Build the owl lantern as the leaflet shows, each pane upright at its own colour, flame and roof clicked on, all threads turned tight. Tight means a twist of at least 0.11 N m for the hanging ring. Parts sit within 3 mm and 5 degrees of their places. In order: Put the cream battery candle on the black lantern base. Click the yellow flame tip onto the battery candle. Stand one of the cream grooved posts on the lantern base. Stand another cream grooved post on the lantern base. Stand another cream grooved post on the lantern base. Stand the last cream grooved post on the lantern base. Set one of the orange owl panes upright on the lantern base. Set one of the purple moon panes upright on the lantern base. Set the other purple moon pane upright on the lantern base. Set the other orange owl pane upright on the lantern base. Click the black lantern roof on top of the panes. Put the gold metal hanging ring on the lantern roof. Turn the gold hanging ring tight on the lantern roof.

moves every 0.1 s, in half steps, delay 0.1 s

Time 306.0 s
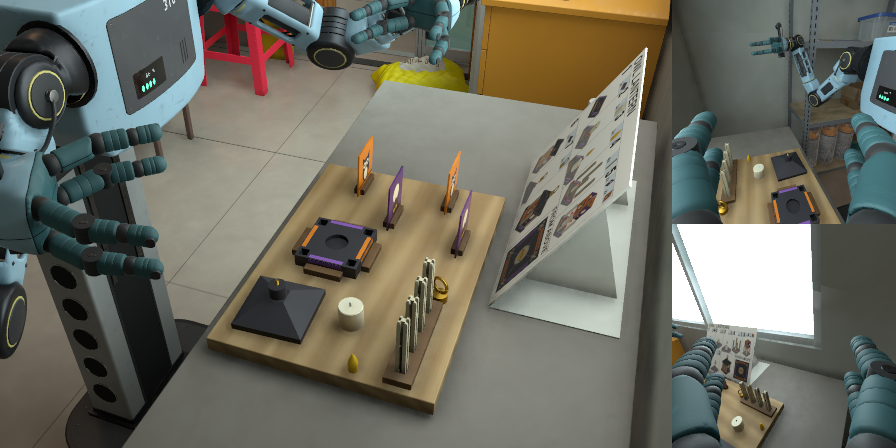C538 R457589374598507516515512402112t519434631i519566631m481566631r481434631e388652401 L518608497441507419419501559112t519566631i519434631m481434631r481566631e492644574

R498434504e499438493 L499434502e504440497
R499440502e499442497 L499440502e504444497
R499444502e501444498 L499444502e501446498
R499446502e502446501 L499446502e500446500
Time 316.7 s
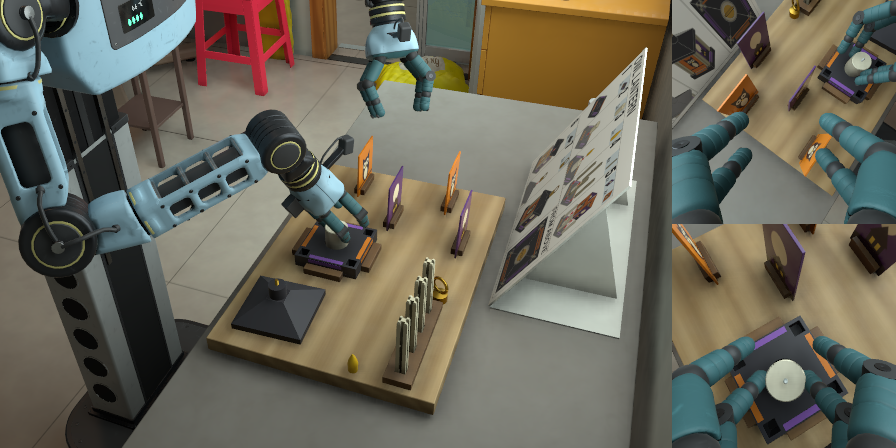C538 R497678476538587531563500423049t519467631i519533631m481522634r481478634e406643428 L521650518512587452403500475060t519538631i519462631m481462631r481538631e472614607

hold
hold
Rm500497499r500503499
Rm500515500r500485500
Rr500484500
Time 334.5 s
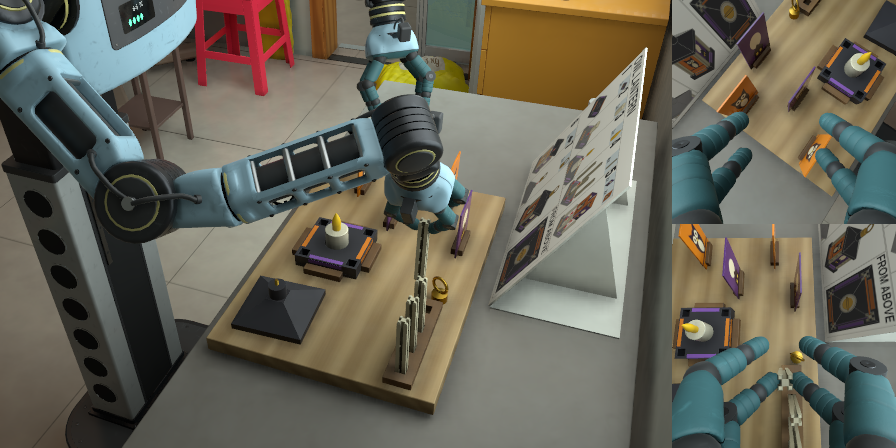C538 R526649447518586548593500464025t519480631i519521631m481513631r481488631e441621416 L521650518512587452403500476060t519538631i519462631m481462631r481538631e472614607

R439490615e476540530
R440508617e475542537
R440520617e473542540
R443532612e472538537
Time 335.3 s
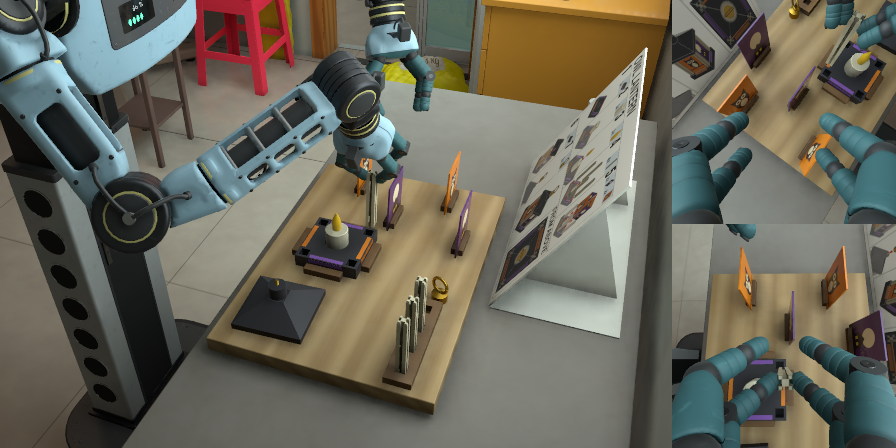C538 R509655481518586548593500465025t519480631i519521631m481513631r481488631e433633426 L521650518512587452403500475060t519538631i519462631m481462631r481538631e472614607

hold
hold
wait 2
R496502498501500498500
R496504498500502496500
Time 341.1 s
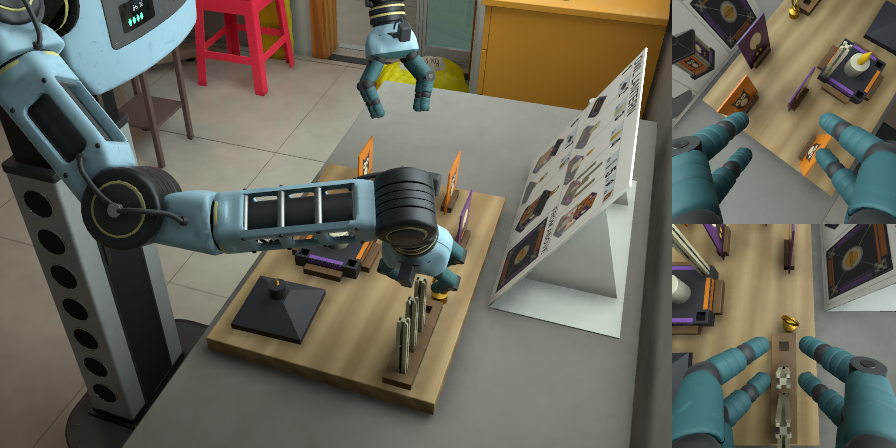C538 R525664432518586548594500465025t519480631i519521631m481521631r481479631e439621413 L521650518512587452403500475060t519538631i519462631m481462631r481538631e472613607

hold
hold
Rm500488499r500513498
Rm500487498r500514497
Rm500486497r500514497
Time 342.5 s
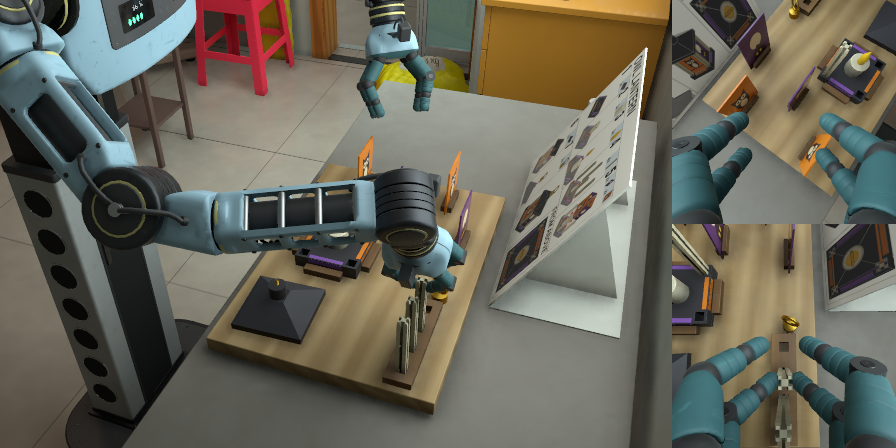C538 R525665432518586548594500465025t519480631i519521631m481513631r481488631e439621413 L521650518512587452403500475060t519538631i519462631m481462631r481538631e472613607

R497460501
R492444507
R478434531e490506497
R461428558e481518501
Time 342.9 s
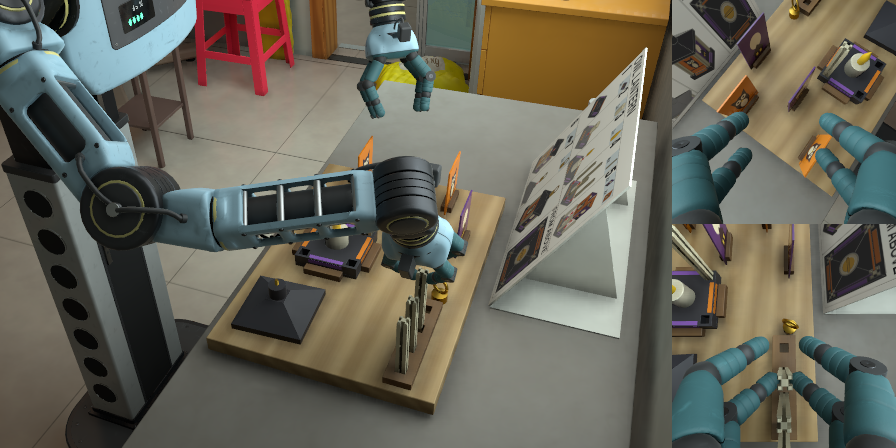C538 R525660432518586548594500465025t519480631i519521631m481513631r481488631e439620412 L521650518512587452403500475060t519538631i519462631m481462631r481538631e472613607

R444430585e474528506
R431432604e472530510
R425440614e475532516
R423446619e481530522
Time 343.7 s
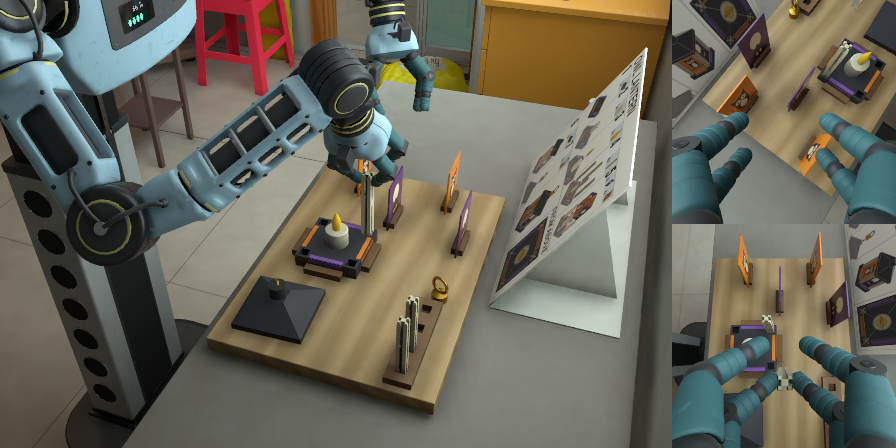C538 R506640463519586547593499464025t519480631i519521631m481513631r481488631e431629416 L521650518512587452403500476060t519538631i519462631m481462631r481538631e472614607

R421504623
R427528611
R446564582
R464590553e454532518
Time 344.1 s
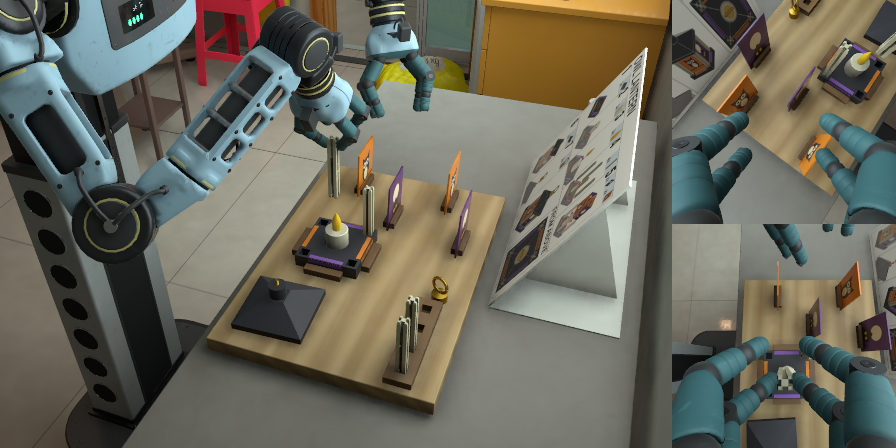C538 R494640483519586547593499464025t519480631i519521631m481513631r481488631e430632419 L521650518512587452403500476060t519538631i519462631m481462631r481538631e472614607

R479594525e453526511
R490582510
R495552502
hold
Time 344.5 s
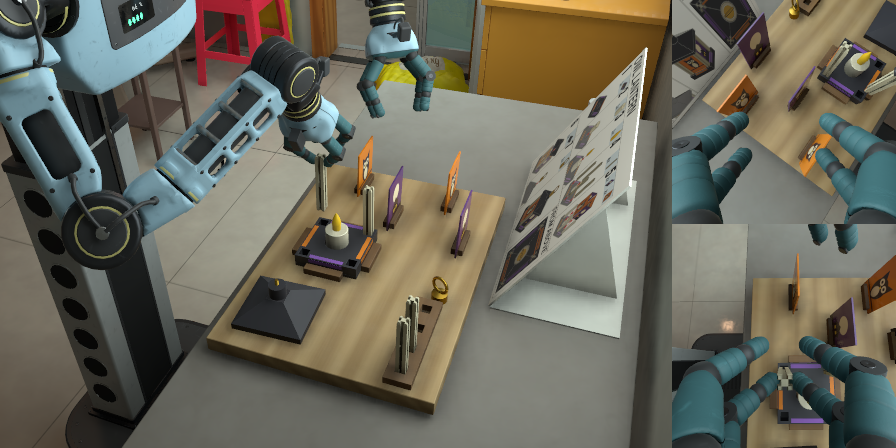C538 R490654490518586548594500465025t519480631i519521631m481513631r481488631e423636422 L521649518512587452403500475060t519538631i519462631m481462631r481538631e472614607

hold
hold
hold
R498500499
R498502499499502497500
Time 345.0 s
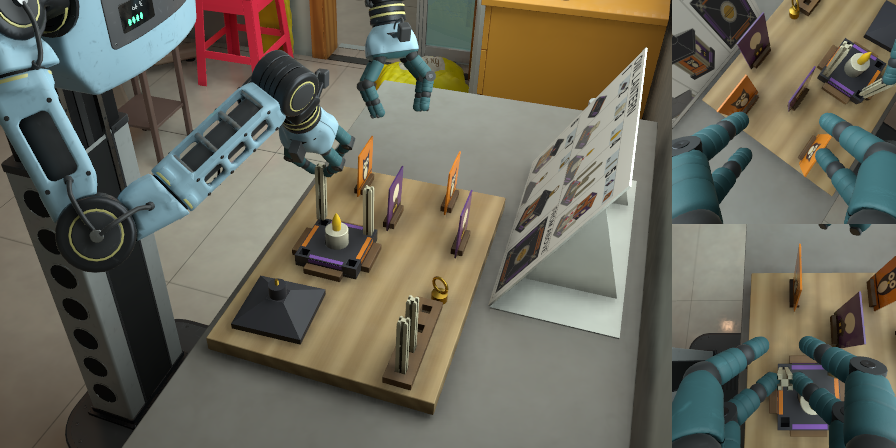C538 R490657490518586548594500465025t519480631i519521631m481513631r481488631e422637422 L521650518512587452403500475060t519538631i519462631m481462631r481538631e472614607

R498506499
R496510498
R496512498
R496514498
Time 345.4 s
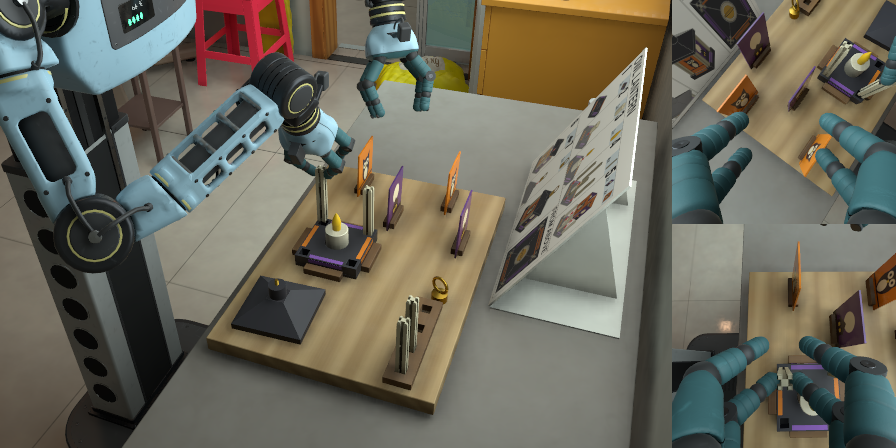C538 R490659490519586547593499464025t519480631i519521631m481513631r481488631e421637421 L521650518512587452403500475060t519538631i519462631m481462631r481538631e472614607

R498514499
R498514499
R498514499
R496514498
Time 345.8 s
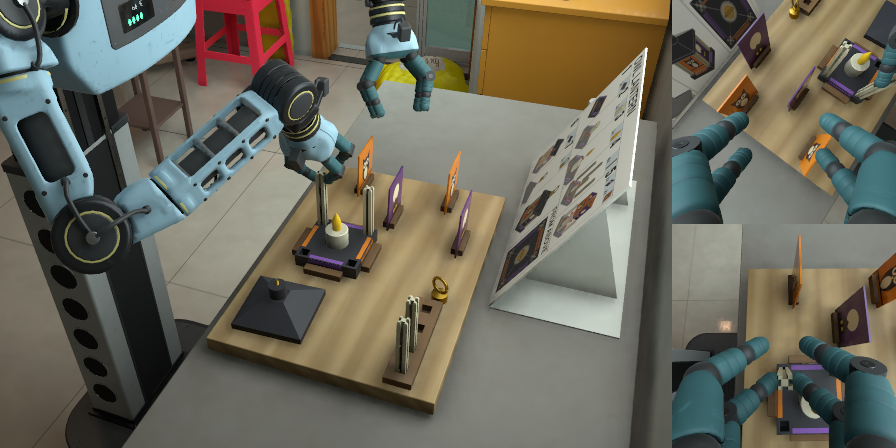C538 R490661490519586547593499464025t519480631i519521631m481513631r481488631e420637421 L521650518512587452403500475060t519538631i519462631m481462631r481538631e472614607

R496514498
R496512498
hold
hold
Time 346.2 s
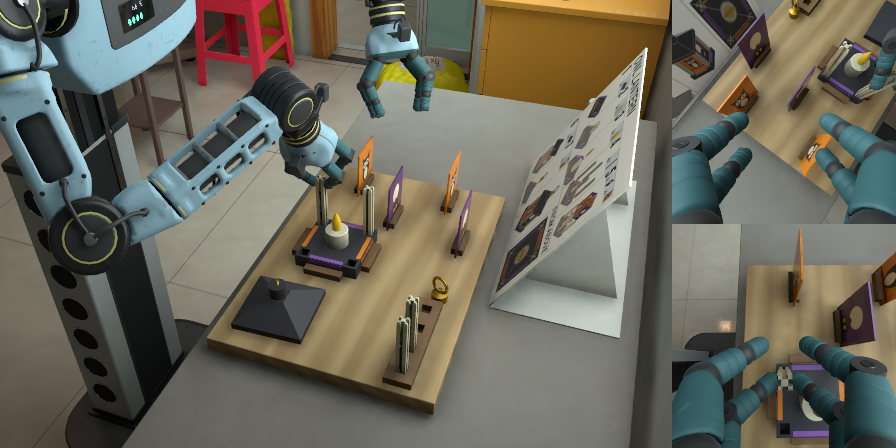C538 R490663490519586547593499464025t519480631i519521631m481513631r481488631e419637421 L521650518512587452403500475060t519538631i519462631m481462631r481538631e472614607

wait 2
Rm500511500r500490500
Rm500509499r500492498
Rm500508498
Rm500508499r500491499
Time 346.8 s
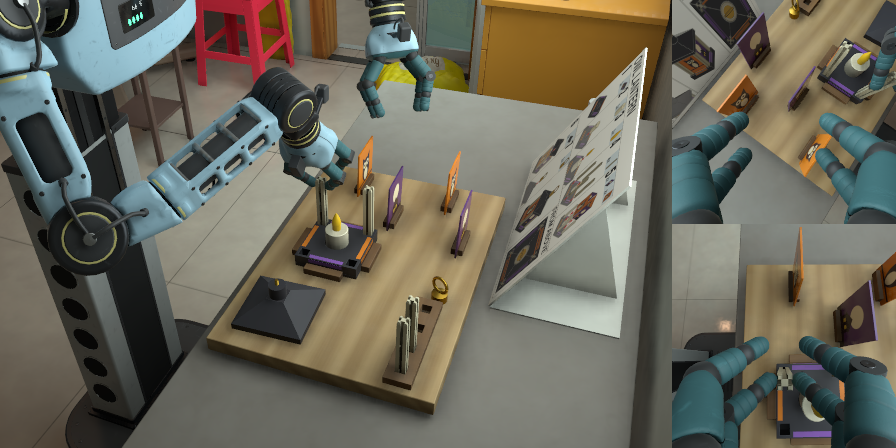C538 R490664490519586547593499464025t519480631i519521631m481518631r481484630e419637421 L521650518512587452403500475060t519538631i519462631m481462631r481538631e472614607

Rm500503501r500495501
Rr500497502
hold
hold
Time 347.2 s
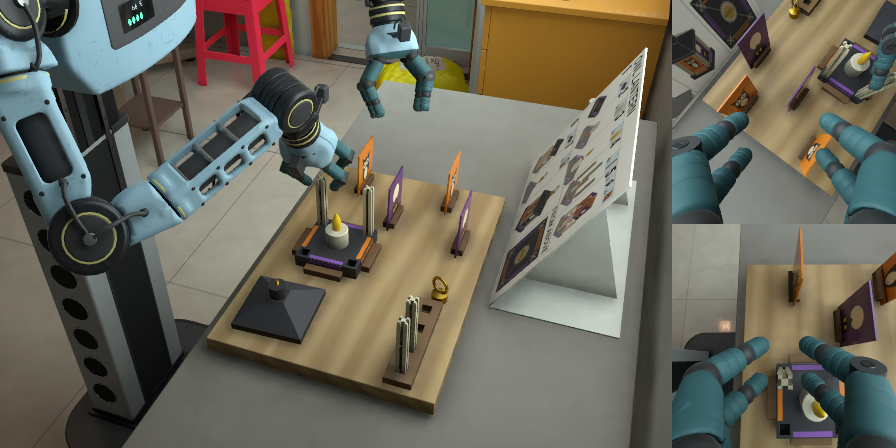C538 R490664490519586547593499464025t519480631i519521631m481523631r481477631e419637421 L521650518512587452403500475060t519538631i519462631m481462631r481538631e472614607

Rm500499500
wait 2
R498480499m500498500r500503500
R499460497
R505436487m500498500r500502500e522492498
R513424468e527486492
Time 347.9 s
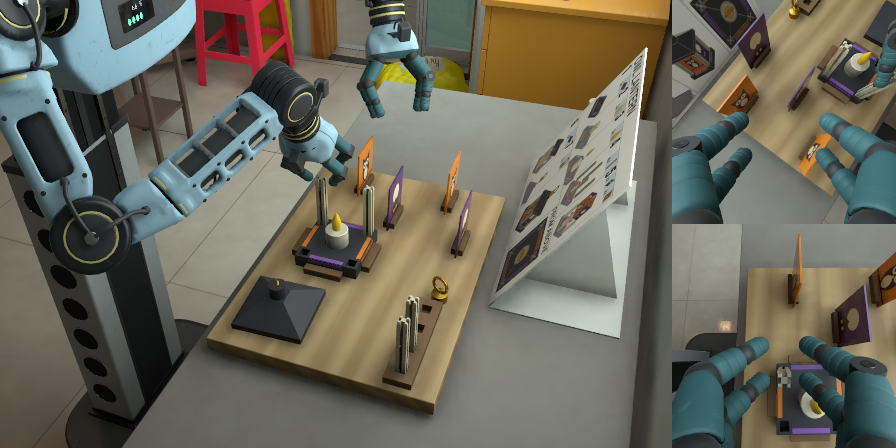C538 R490660490520586547593499464025t519480631i519521631m481521631r481479631e420637421 L521650518512587452403500475060t519538631i519462631m481462631r481538631e472614607

R526428437e526480478
R540442408e522472464
R548460385e515468456
R554476374e512468454
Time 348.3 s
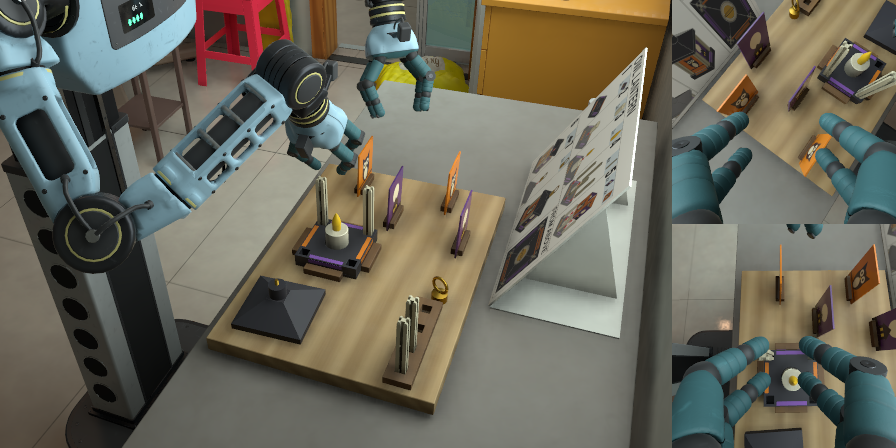C538 R495649480520586547593499464025t519480631i519521631m481521631r481479631e424634418 L521650518512587452403500475060t519538631i519462631m481462631r481538631e472614607

R556490369e510468457
R556498369e511468463
R556504369e514468467
R556512369497500501500e518468471
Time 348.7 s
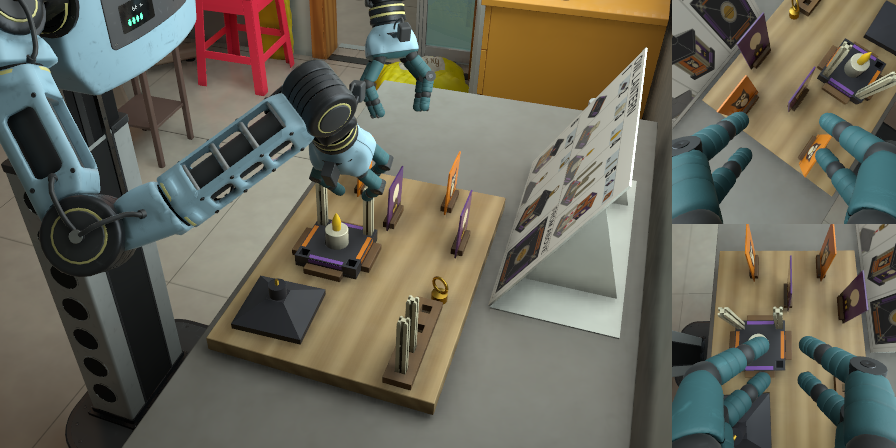C538 R504647458519586548593499464025t519480631i519521631m481521631r481479631e425629411 L521649518512587452403500475060t519538631i519462631m481462631r481538631e472614607

R558518370
R558522370
R556526373
R552532380
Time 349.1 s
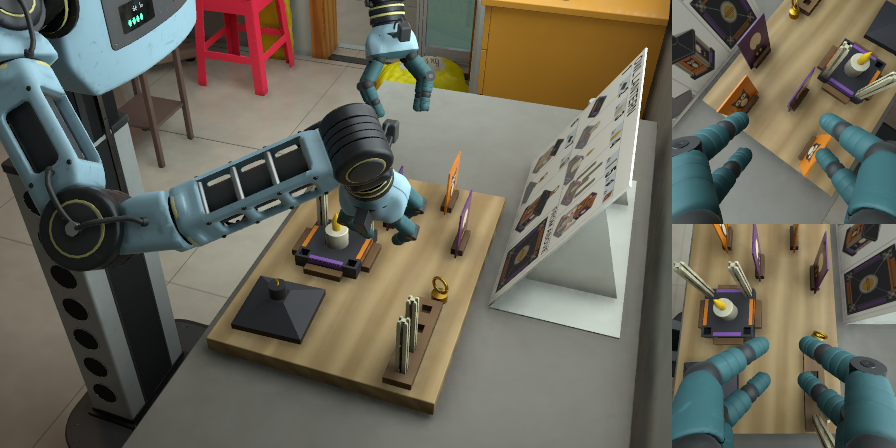C538 R513650437518586548594500465025t519480631i519521631m481521631r481479631e429624406 L521649518512587452403500475060t519538631i519462631m481462631r481538631e472614607

R543534405
R532534431498502499500
R517524461
hold
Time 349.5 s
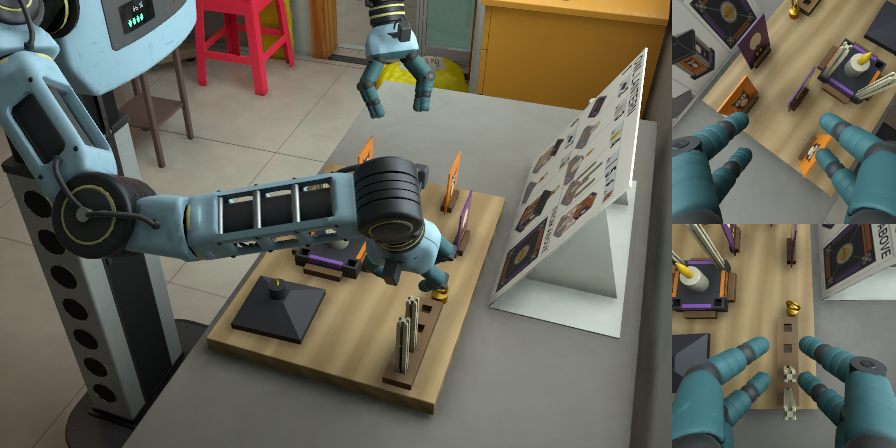C538 R520656422518586548593500465025t519480631i519521631m481521631r481479631e434618405 L521650518512587452403500475060t519538631i519462631m481462631r481538631e472614607

hold
hold
hold
hold
hold
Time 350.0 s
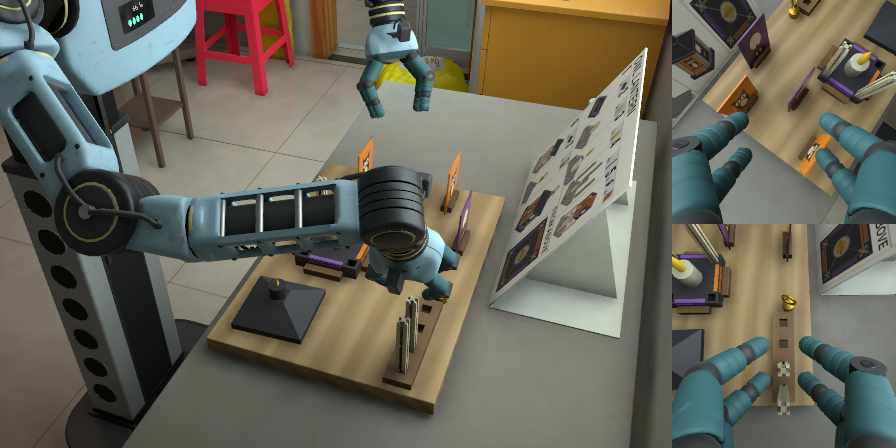C538 R521657421518586547593500464025t519480631i519521631m481521631r481479631e435617405 L521650518512587452403500475060t519538631i519462631m481462631r481538631e472614607

R499500502
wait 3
R496506503
R497514505
R498528508
R500538509
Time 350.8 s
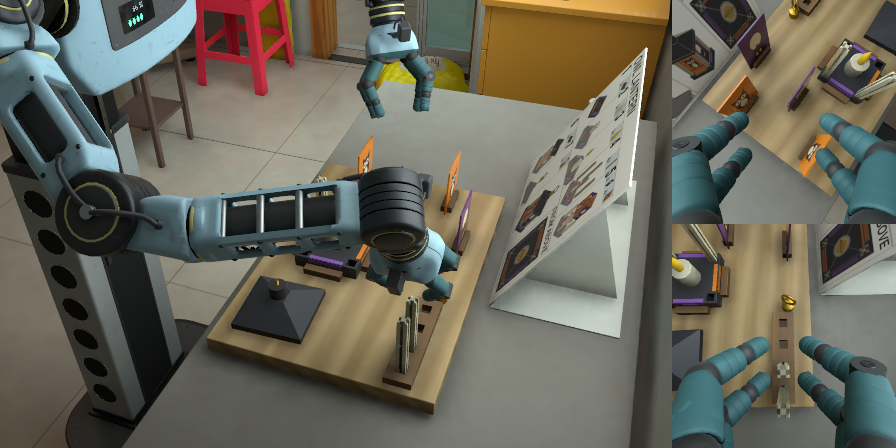C538 R521658421519586547593500464025t519480631i519521631m481521631r481479631e435618406 L521649518512587452403500475060t519538631i519462631m481462631r481538631e472614607

R500538509
R501530507
R498518504
R497508501500500500500
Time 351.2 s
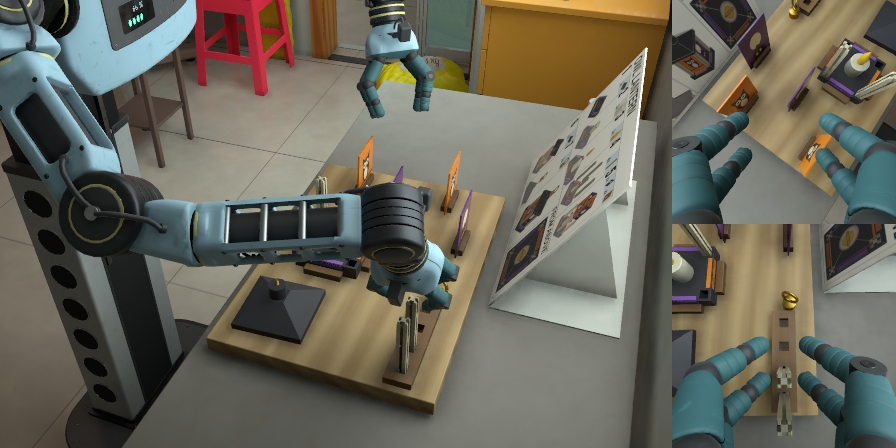C538 R521664422518586547593500464025t519480631i519521631m481521631r481479631e435619407 L521650518512587452403500475060t519538631i519462631m481462631r481538631e472614607

hold
hold
hold
Rm500487498r500513498
Rm500486497r500514497
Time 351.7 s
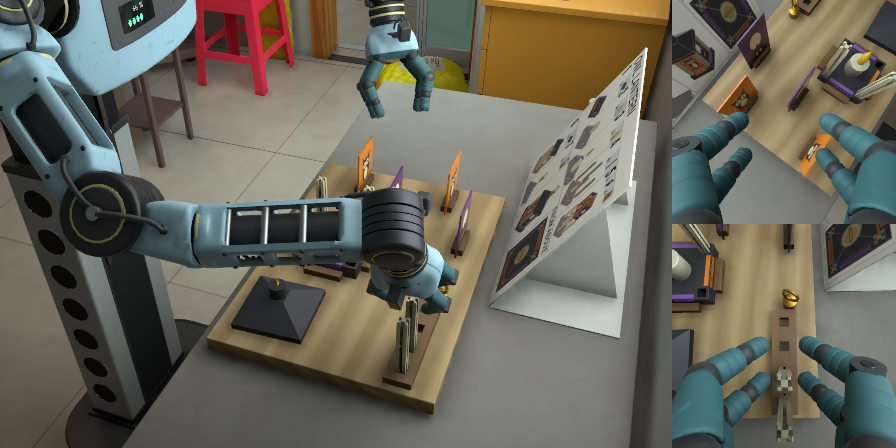C538 R521665423518586547593500464025t519480631i519521631m481520631r481479631e435619407 L521650518512587452403500475060t519538631i519462631m481462631r481538631e472614607

Rm500486497r500514497
Rm500486496r500514496
Rm500485494r500515494
Rm500485494r500515494
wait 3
R497490501
R497480501
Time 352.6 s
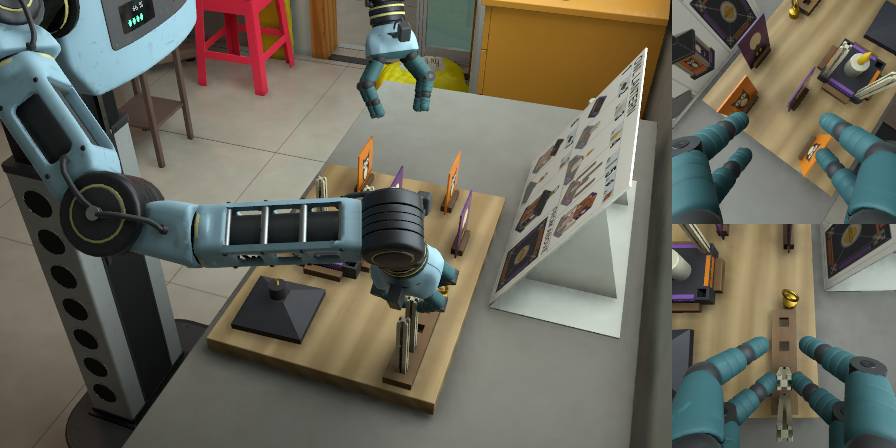C538 R521665423518586547593500464025t519480631i519521631m481512631r481488631e435619407 L521649518512587452403500475060t519538631i519462631m481462631r481538631e472614607

R497464501e504496500
R495452504
R482450520
R466456541
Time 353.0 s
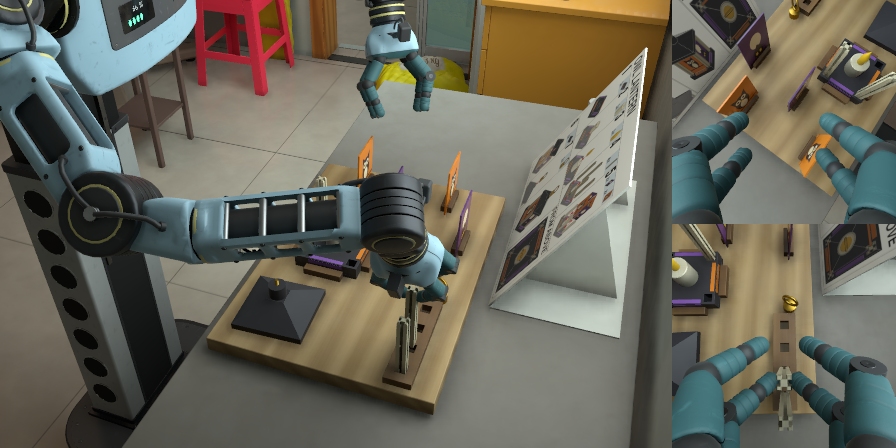C538 R521659423518586547593500464025t519480631i519521631m481512631r481488631e435619407 L521649518512587452403500475060t519538631i519462631m481462631r481538631e472614607

R444466568
R427474587
R415480599e442540502
R411486606
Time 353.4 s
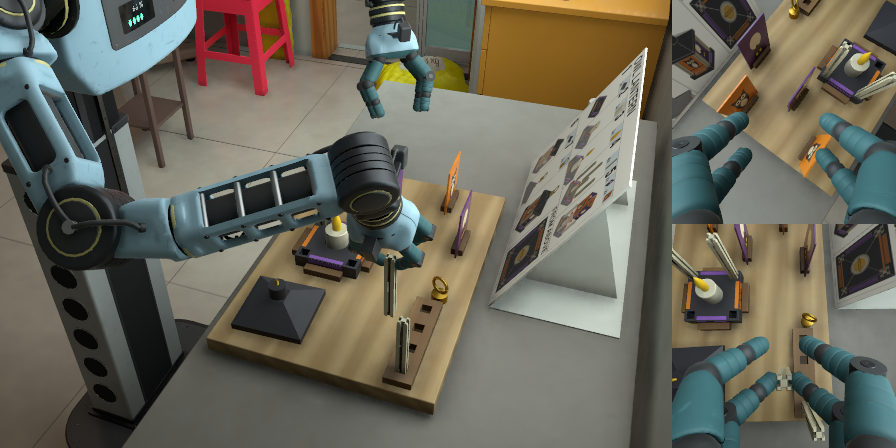C538 R513654434519587546593499464025t519480631i519521631m481512631r481488631e429622405 L521650518512587452403500476060t519538631i519462631m481462631r481538631e472614607

R410492608
R410496608
R410500608e453532515
R410504608e456532521
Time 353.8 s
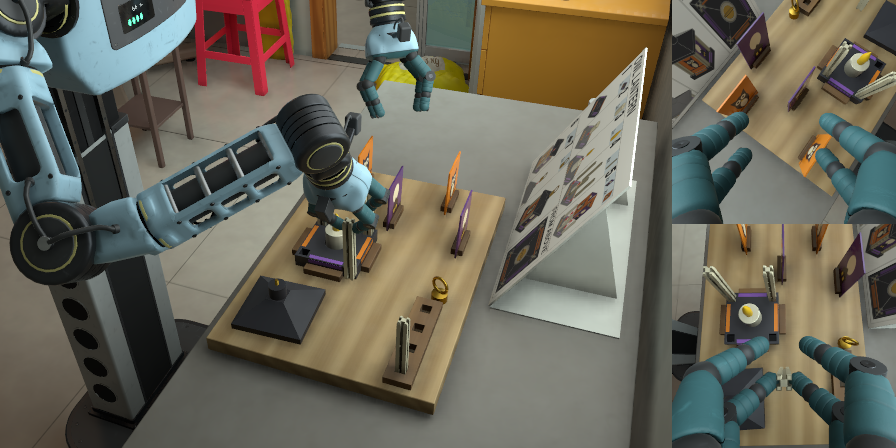C538 R499652451519587546593499464025t519480631i519521631m481512631r481488631e419628406 L521650518512587452403500476060t519538631i519462631m481462631r481538631e472614607

R412510605e459532525
R419516597
R440522572
R460524547
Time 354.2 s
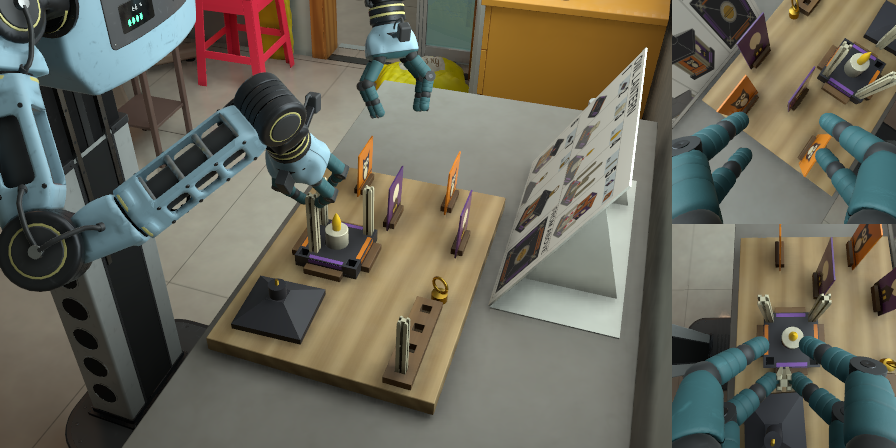C538 R486654467519586547593499464025t519480631i519521631m481512631r481488631e412633409 L521649518512587452403500476060t519538631i519462631m481462631r481538631e472614607

R479518521
R491512509
hold
hold
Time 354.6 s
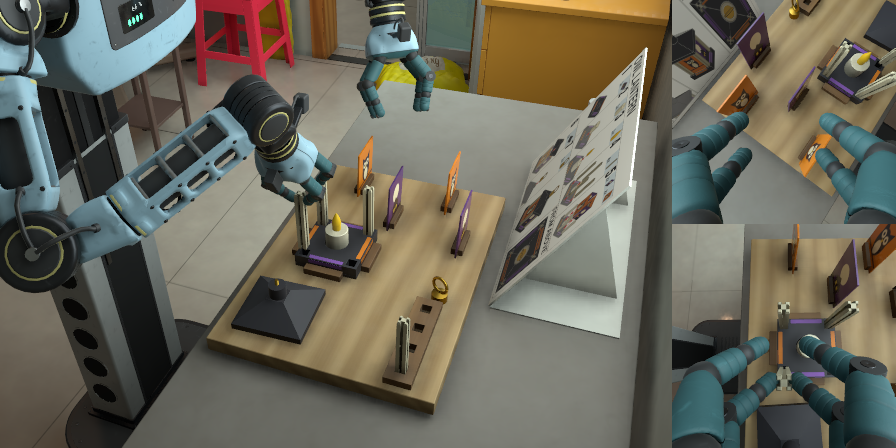C538 R483657472518586547593500464025t519480631i519521631m481512631r481488631e409635411 L521650518512587452403500475060t519538631i519462631m481462631r481538631e472614607

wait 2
R498502499
R499504497
R498508499
R498512499
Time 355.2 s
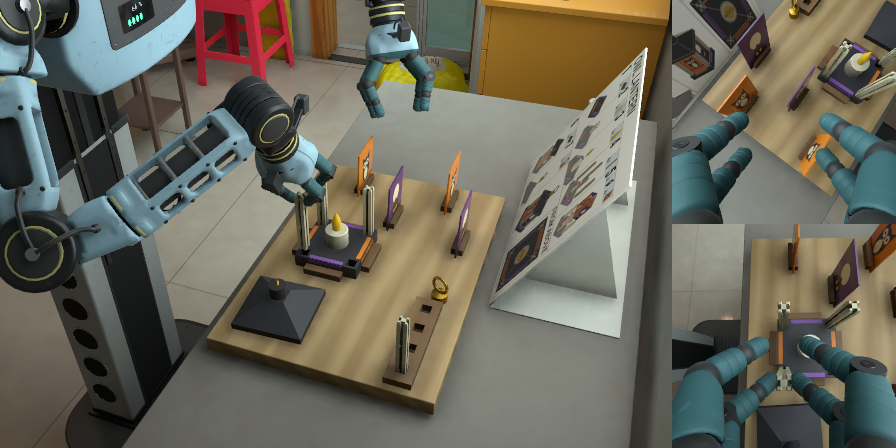C538 R483658472518586547593500464025t519480631i519521631m481512631r481488631e409635411 L521650518512587452403500475060t519538631i519462631m481462631r481538631e472614607

R498514499
R498514499
R497514501
R497514501
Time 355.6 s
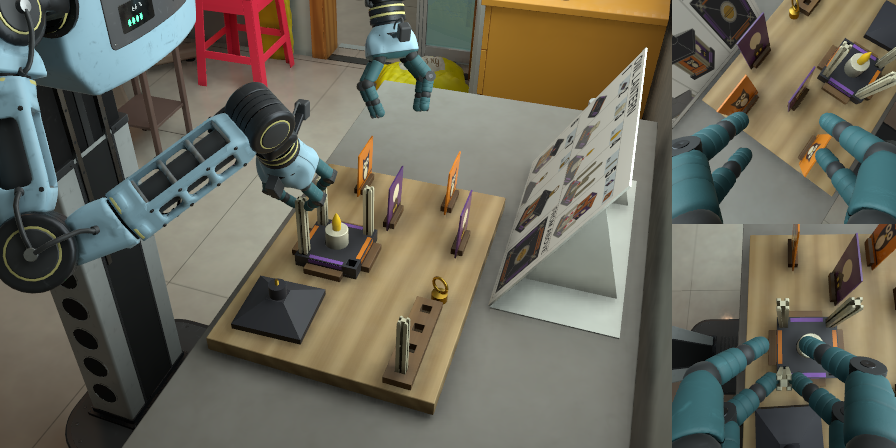C538 R483660471518586547593500464025t519480631i519521631m481512631r481488631e408635411 L521650518512587452403500475060t519538631i519462631m481462631r481538631e472614607

R497514501
R498514499
R498512499
hold
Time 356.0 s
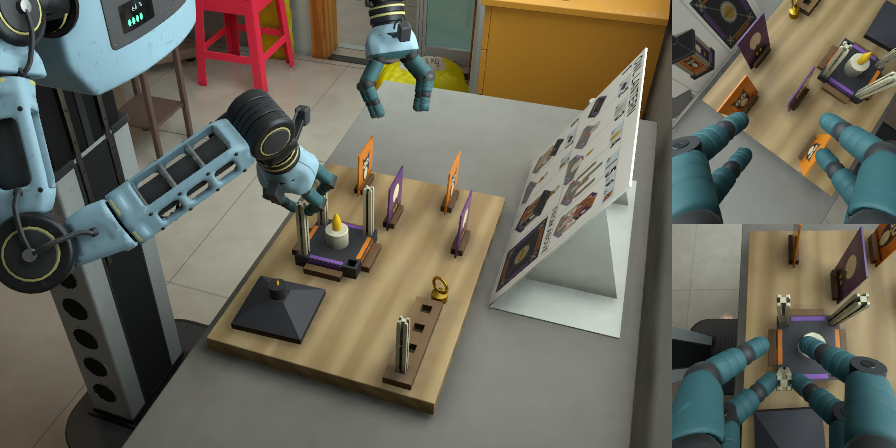C538 R483662472518586547593500464025t519480631i519521631m481512631r481488631e408635411 L521650518512587452403500475060t519538631i519462631m481462631r481538631e472614607

hold
hold
hold
Rm500510499r500490499
Rm500508498r500492498
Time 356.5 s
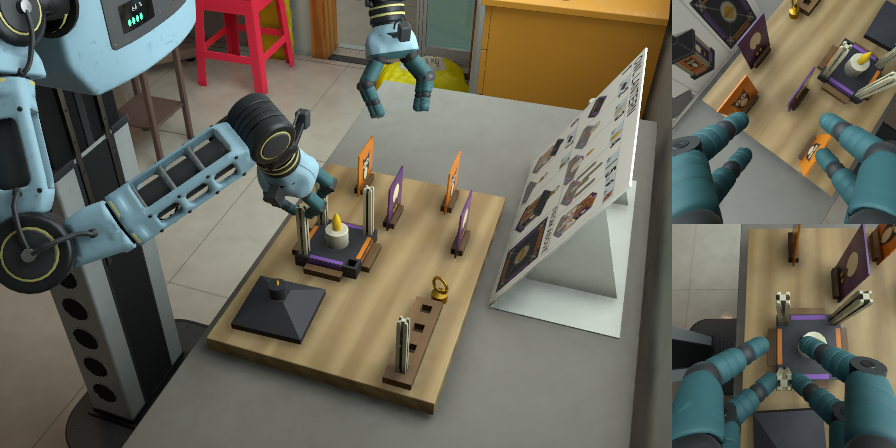C538 R483664472518586547593500464025t519480631i519521631m481512631r481487631e407635411 L521650518512587452403500475060t519538631i519462631m481462631r481538631e472614607

hold
Rm500509500r500491500
Rm500505501r500495501
Rm500503502r500498502
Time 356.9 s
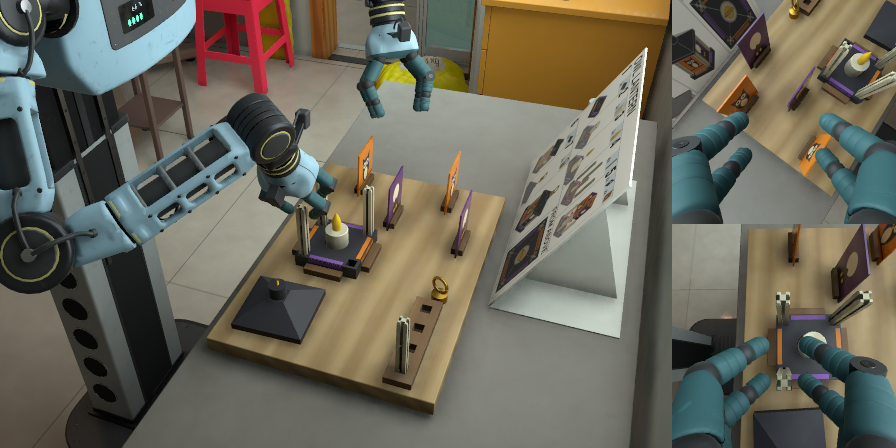C538 R483663472518586547593500464025t519480631i519521631m481522629r481478629e407635411 L521650518512587452403500475060t519538631i519462631m481462631r481538631e472614607

hold
Rm500499501
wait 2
R498482499m500498500r500502500
R499462497502502501500m500498500e509498500
R504438489502514501500e513496498
